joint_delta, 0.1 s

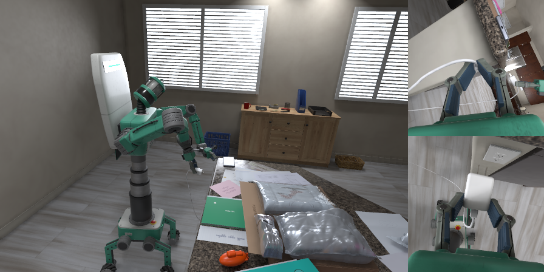R joints 127 25 49 133 -102 -59 116, 413 -162 919, 36 -6 -93, -18 -98 -1, 40. L joints 95 38 31 97 -93 53 75, 557 173 845, 52 -85 -4, -19 -17 97, 6. Torso joints 284. Base. Camera 462 -1526 1655, 0 94 -35, 100 1 4

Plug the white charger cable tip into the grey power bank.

R444509448512374500561491 L520505517504528491549494 T499 B500500500
